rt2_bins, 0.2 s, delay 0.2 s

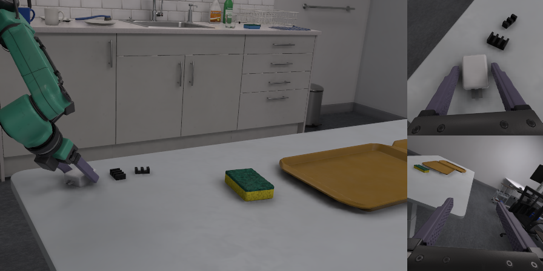R 299 -352 254, 81 58 -7, 57 -76 31, 80. L 263 422 19, 24 66 -71, 94 -34 0, 59. Camera 571 -511 426, -5 95 -30, 100 7 6

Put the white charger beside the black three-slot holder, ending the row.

0 128 128 128 128 128 128 0 125 131 148 128 128 131 67
